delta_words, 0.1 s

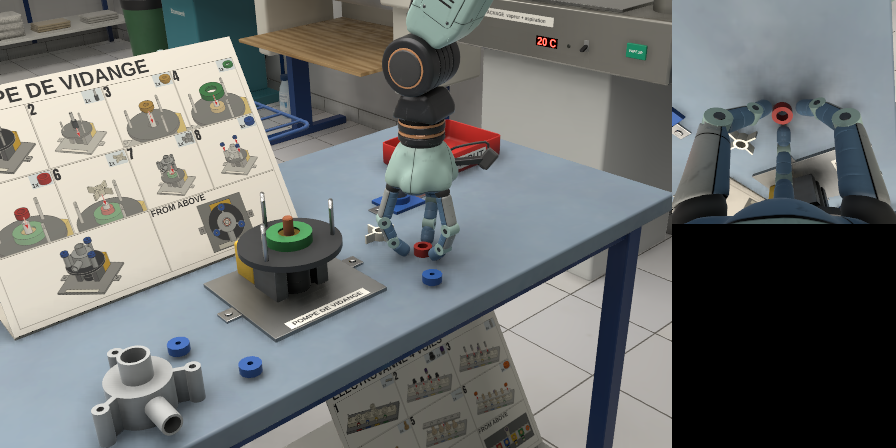R 90 497 936, 0 100 0, -38 0 -93, 33, tips 0 -25 146, 21 12 146, -21 12 147. Base. Camera 514, -2 44 90, 100 5 0

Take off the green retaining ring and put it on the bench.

R up 9 open 15t500488500i510506500m490506500
